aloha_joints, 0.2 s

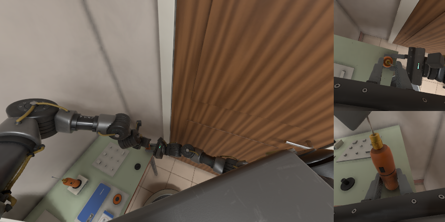R joints 9 19 -45 86 -18 -8 -163, 466 -1 32, 51 76 -41, 83 -56 0, 31. L joints 83 8 -116 109 -52 -37 -35, 463 4 147, 34 -26 -90, -61 -79 0, 26. Torso joints 860. Base. Camera 124 -24 774, 63 -21 -75, -31 -95 0
[1.444, 0.140, -2.021, 1.902, -0.906, -0.649, -0.607, 0.24, 0.155, 0.332, -0.792, 1.506, -0.311, -0.145, -2.846, 0.28, 0.860, 0.000, 0.000, 0.000]

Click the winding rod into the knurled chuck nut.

[1.444, 0.141, -2.021, 1.899, -0.906, -0.645, -0.608, 0.29, 0.156, 0.331, -0.792, 1.505, -0.310, -0.146, -2.846, 0.00, 0.860, 0.000, 0.000, 0.000]
